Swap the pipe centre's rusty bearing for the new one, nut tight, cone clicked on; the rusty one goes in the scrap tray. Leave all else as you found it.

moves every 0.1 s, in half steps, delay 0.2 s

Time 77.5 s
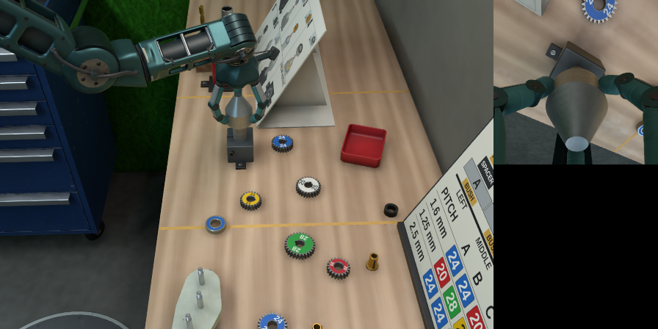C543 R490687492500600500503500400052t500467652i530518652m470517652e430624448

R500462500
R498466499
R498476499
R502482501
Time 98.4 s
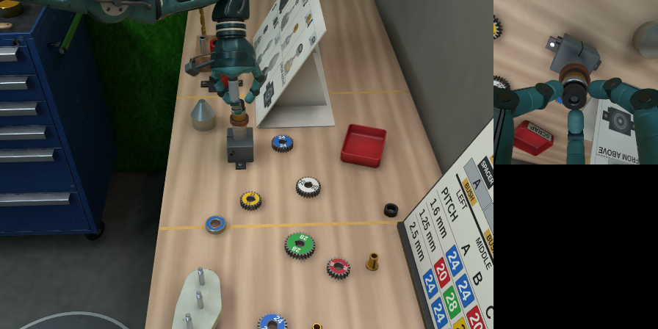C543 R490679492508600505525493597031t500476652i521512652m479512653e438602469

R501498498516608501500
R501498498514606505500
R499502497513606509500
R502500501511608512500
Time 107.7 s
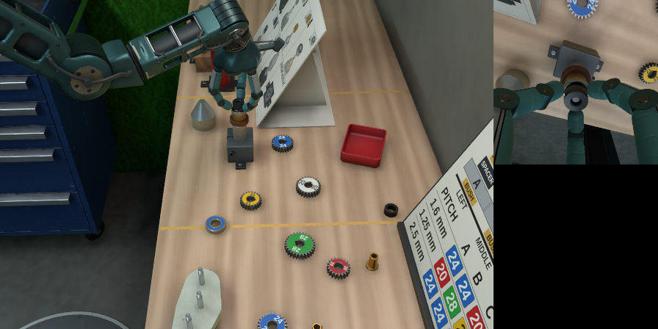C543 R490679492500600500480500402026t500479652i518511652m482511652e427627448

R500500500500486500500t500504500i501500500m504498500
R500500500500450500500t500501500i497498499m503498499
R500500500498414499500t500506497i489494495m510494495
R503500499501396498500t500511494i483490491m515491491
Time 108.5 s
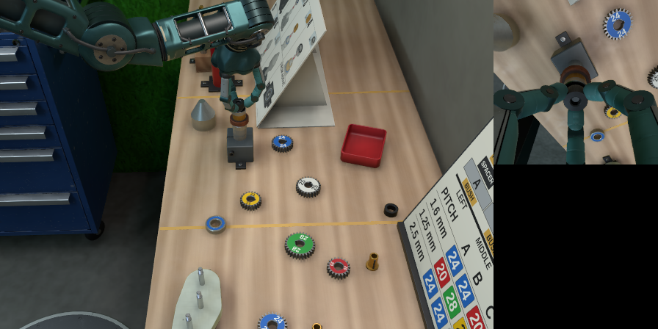C543 R490679492502600500569499428019t500482652i516509652m485509652e441611453

R500498500500392486500
R500498500497392483500
R500498500494392484500
R499498502490392486500
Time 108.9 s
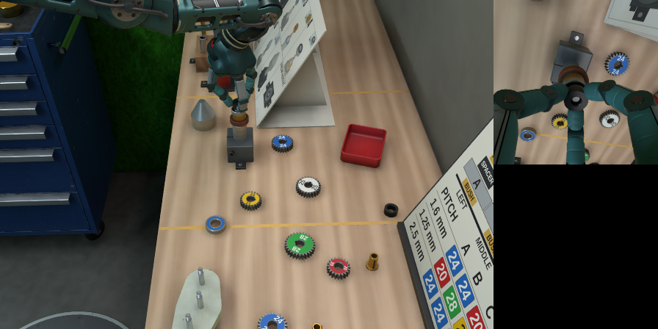C543 R490679492510599506600490499019t500482651i516509652m485509652e446599460

R501498503488392489500
R502498501486392493500
R503498502485390497500
R502498504483392500500
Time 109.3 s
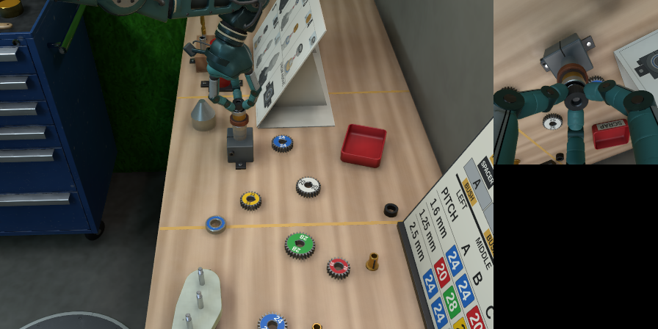C543 R490679492511599508569487571020t500482651i516509652m484509652e443598466

R502498504483392503500
R502498504487390505500
R502498504489390505500
R502498501493392503500
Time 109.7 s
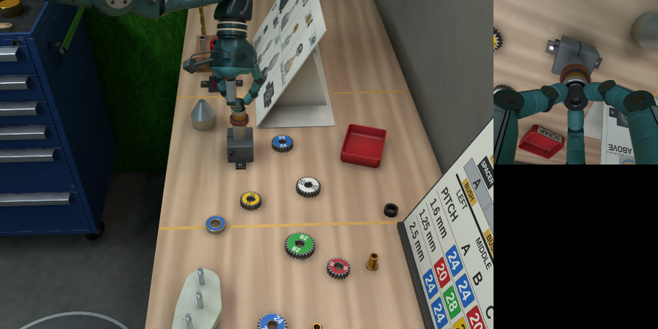C543 R490679492503600503497497600019t500482651i516509652m484509652e437604469

R502498501497392501500
R502498501498390499500
R500498500499390497500
R500498500501390498500
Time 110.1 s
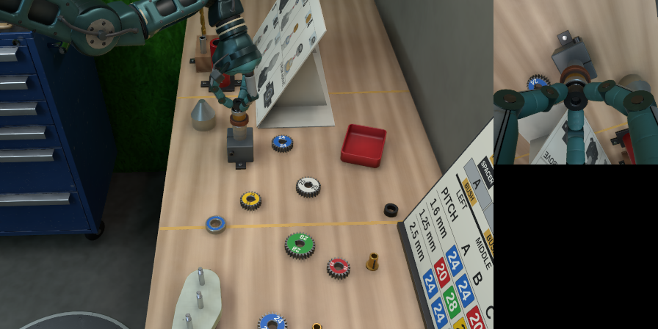C543 R490679492499600500426499567019t500482652i516509652m485509652e426620463

R500498500501392498500
R500498500500392500500
R500498500501400498500
R502498501501436498500
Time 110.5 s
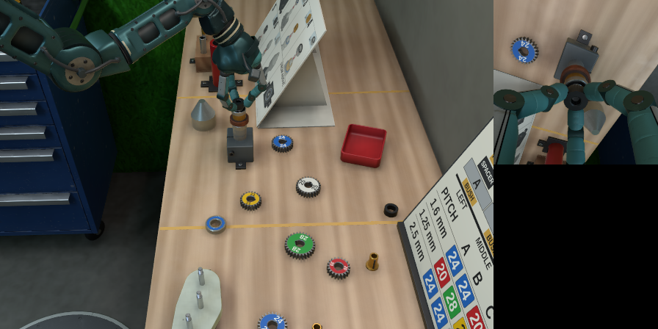C543 R490679492499600499400499493019t500482652i516509652m485509652e419630454

R502498501501476498500
hold
hold
R502498501500504500500t500510495i486492492m513493493
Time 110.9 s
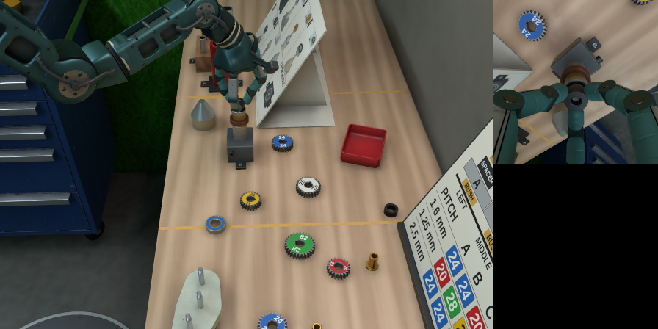C543 R490679492500600500407500464019t500482652i516509652m485509652e418631451

R500498500500516500500t500503499i495497498m505497498
R500498500500552500500t500499500i501500500m499500500
R500500500499588502500t500499500
R500500500499604502500t500498500i501501500m499501500
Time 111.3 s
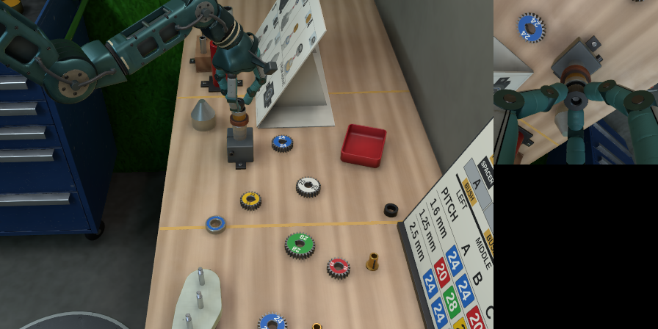C543 R490679492500600500402500481021t500481652i517510652m484509652e418631452

R500500500498608499500t500498500i502501500m498501500
R502500501498608499500t500497499i502501499m498501499
R502500501500606500500
R500500500501606498500t500499500i502501500m498501500
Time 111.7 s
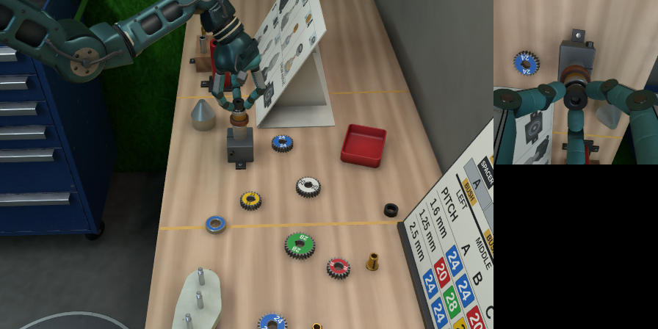C543 R490679492500600500417500556026t500478652i519511652m482511652e424623461

R500500500502608497500t500499501
R500498500506608495500m498501501
R499498497509608494500
R498500496512606494500t500499500i501501500
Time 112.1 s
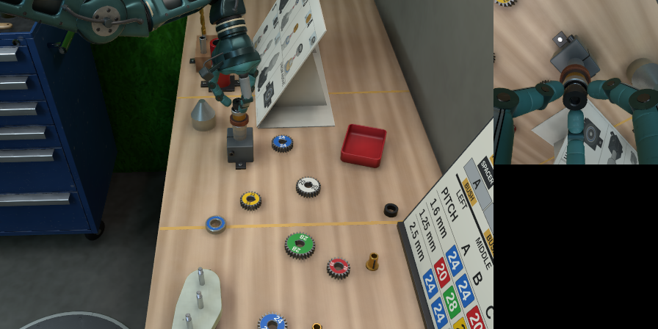C543 R490679492503600502482498598030t500476652i520512652m480511652e434608469

R499500497515606493500
R499500497515606496500
R499498497516608499500
R499500497515606503500
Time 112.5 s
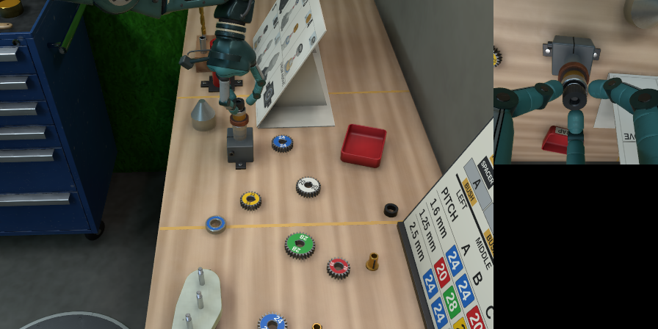C543 R490679492511599507557488581032t500475652i521512652m479512652e442597468

R498502499513606509500
R500500500511606512500
R503498499507606515500
R503500499504606515500
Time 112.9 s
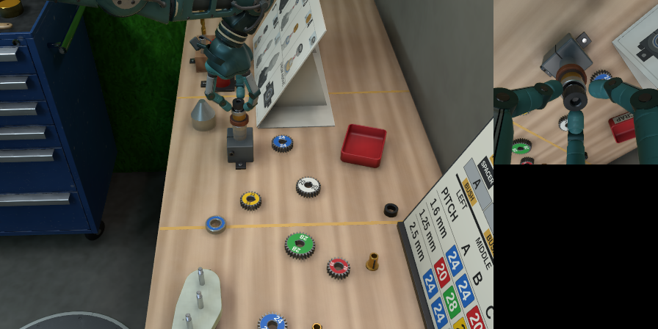C543 R490679492512599506598487515032t500475652i521512652m479512652e446597462

R502500501501606516500
R500502500500606514500
R500500500499606512500
R498500499500608507500
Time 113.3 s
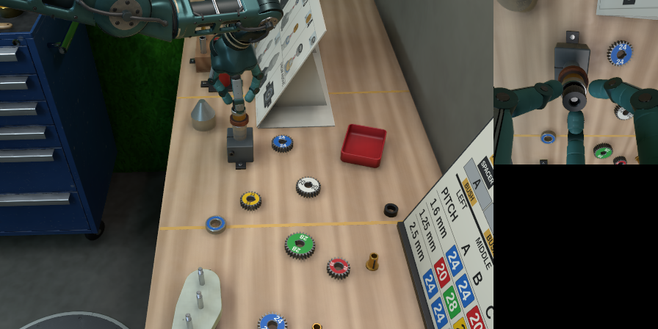C543 R491679492504600501580498440032t500475652i521512652m479512652e444606455

R498500499501606503500
R497500501500606500500
R499500502500600500500
R499500502501564498500
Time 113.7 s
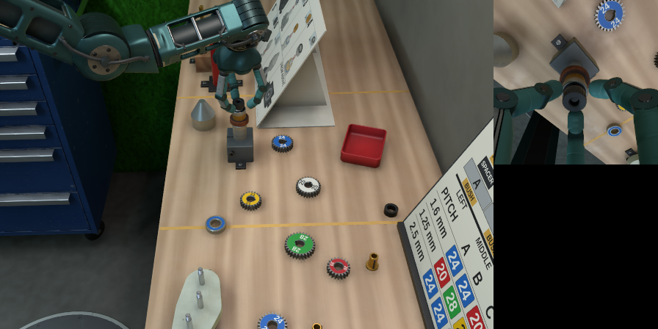C543 R490679492500600499514499401032t500475652i521512652m479512652e432622449

hold
hold
hold
hold
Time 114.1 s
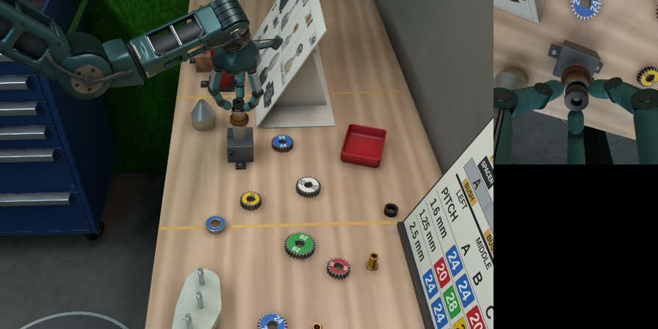C543 R490679492500600500485500401032t500475652i521512652m479512652e427626448

hold
Rt500504500i496498500m504498500
hold
Rt500504500i496498500m504498500
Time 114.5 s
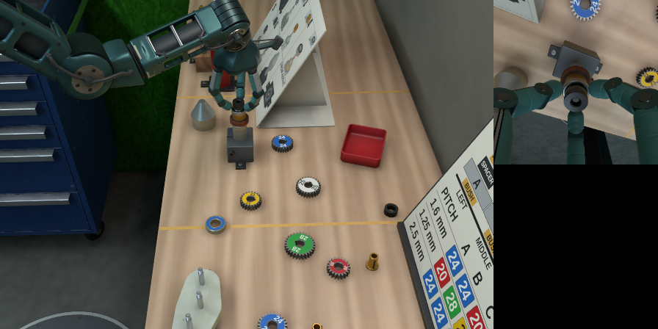C543 R490679492501600500486500401031t500476652i521512652m480512652e427626448

Rt500504500i496498500m504497500
R500498500499496502500t500504500i496498500m501500500
R500498500499486502500t500502500i499500500
R500500500500454500500t500505498i493496496m508495496
